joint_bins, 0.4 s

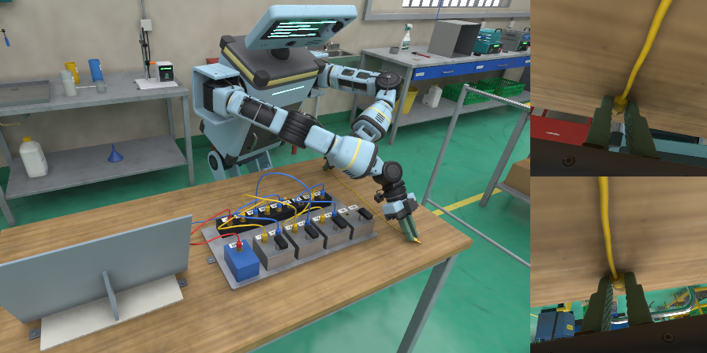R joints 112 -5 -124 42 -107 45 -109, 748 -31 17, 64 -5 -77, 7 100 0, 15. L joints 118 17 -120 101 -55 82 54, 318 101 17, -62 19 -76, -29 -96 0, 15. Torso joints 430. Base. Camera 998 -919 696, -61 59 -52, 68 73 4

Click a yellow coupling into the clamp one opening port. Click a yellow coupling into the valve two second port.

133 131 132 133 132 131 127 1 132 129 130 130 129 130 129 1 128 128 128 128
